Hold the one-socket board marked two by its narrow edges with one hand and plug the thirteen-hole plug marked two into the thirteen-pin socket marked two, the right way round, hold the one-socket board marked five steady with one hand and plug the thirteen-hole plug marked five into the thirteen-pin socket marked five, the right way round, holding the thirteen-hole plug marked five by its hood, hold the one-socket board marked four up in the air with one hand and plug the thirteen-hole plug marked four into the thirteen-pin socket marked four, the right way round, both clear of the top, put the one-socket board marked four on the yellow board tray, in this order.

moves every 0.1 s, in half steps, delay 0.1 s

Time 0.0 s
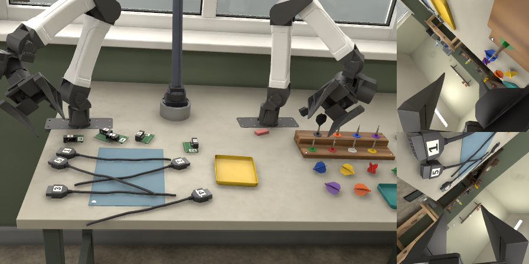C529 R420647502556537426576442529075 L594649534463525410575565487075

hold
R503506501505492502500 L500486500
R505512502514482507500 L499464498
R505518502519474514500 L498434494501502497500
R507520501519470520500 L490412491502504495500
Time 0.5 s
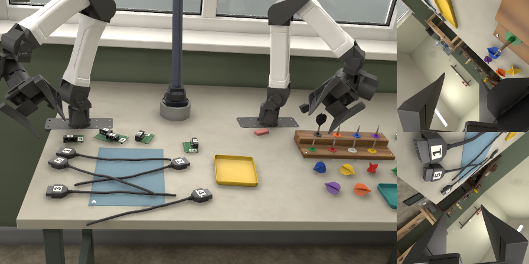C529 R420649502561545435576443532075 L594642533463525411575565487075

R508522503519468520500 L469426483505510487500
R507522501518468523475 L446464475510516478494
R505522502516468523500 L428498469513520473500
R503520503513468527500 L424510465509522470500
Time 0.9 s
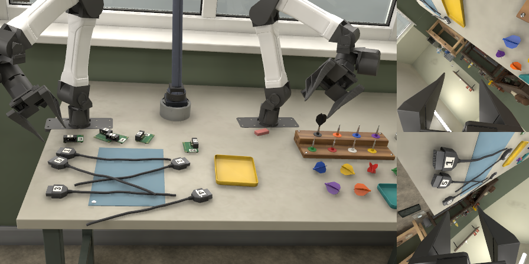C529 R422653503565561455576450542050 L585634529458536417581555483069

R503522503511468526500 L422514464506522467500
R503522501509468527500 L422514465501522467500
R503522501507468527500 L417516463499522468500
R503518501503468529500 L418520461498522468500
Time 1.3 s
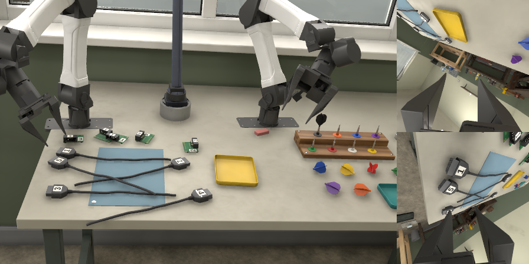C529 R423657504561575473573460555050 L570637522454548425588537470069

R503518501501466528500 L418530459502522469500
R503518501498466527500 L420542460504520468500
R503518501496468528500 L421552457506520469500
R503518501495468528500 L423556456506520467500
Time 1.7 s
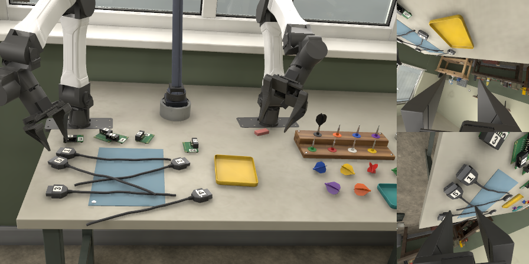C529 R423661504550585485565474571050 L554645514455560434588519457069

R503518501494466526500 L426552459502520469500
R503518501491466525500 L431544460499518472500
R503516501489468524500 L447528468497512482500
R502512499488470523500 L472512479
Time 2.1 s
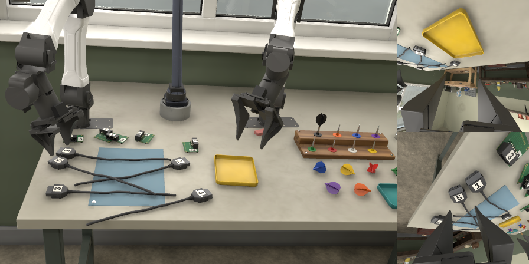C529 R424664504538592490551488585050 L542655508459570441584502445069

R502508499491478515500 L488500492500500500500
R500506500495488509500 L494498496501498502500
hold
R500500500
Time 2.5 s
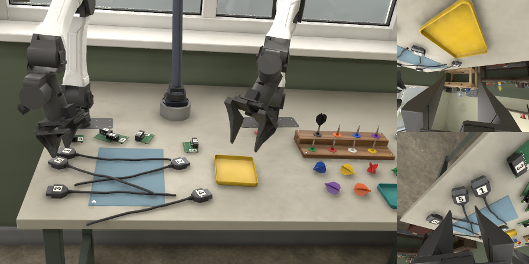C529 R424666504532594490543495590050 L541655507460570441583501444069

R502500499500500500497
R500508500497500499500 L500498496503494503500
R499520498495502498500 L506494489504490505500
R501530497494502496500 L504494490504490505500
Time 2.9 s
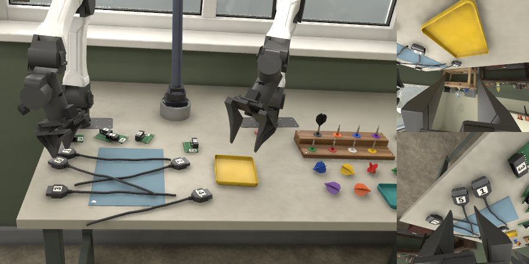C529 R424667504533594488543496590047 L541654506460570441585503447069

R501532497 L506496493
R500528500497502499500
R501526502499502498500
R499520503
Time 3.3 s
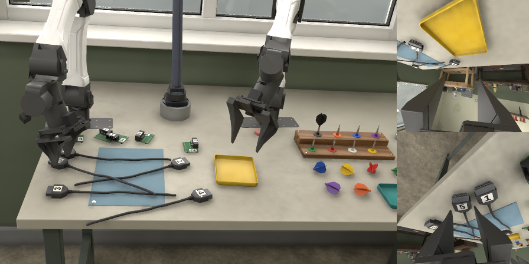C529 R424673503534593486544498590047 L542654505461570440586505449069

R501516502
R500512500
hold
hold
